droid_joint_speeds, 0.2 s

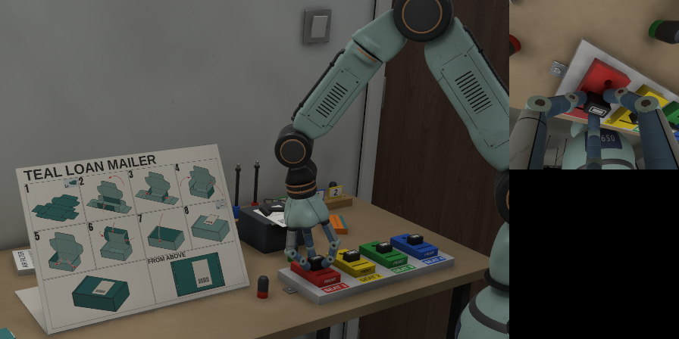R joints -15 21 117 -10 45 138, 341 77 54, -19 -13 -97, -40 -89 20, 28, tips 0 -20 144, 20 11 146, -21 11 146. Torso joints 205. Base. Camera -263 1409 702, 47 -83 -30, -86 -51 5

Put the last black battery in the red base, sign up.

[-0.01, 0.00, 0.00, 0.00, 0.00, 0.01, 0.75, 0.000, -0.016, 0.006, 0.000, 0.000, 0.000, 0.000, 0.000, 0.000, 0.000, -0.001, -0.001, 0.00]
